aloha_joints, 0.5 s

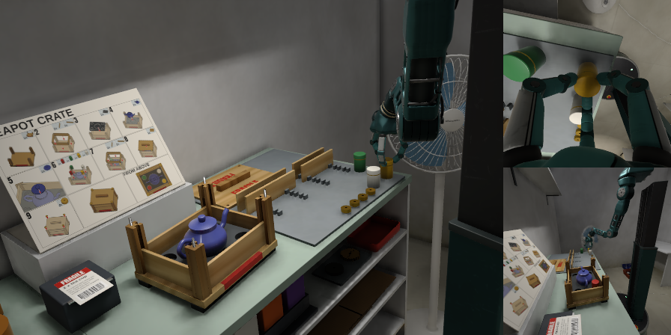R joints 43 13 87 26 -69 138, 424 -263 69, 0 0 -100, -100 7 0, 32, tips 0 -24 151, 21 12 151, -21 12 151. Torso joints 838. Base. Camera -505 752 619, 81 -46 -37, -53 -84 -11
[0.757, 0.229, 1.520, 0.452, -1.209, 2.413, 0.22, 0.000, -0.024, 0.151, 0.021, 0.012, 0.151, -0.021, 0.012, 0.151, 0.838, 0.000, 0.000, 0.000]

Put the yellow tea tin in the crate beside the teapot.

[0.689, 0.236, 1.629, 0.439, -1.315, 2.458, 0.11, 0.000, 0.003, 0.137, -0.013, -0.007, 0.128, 0.012, -0.007, 0.128, 0.838, 0.000, 0.000, 0.000]
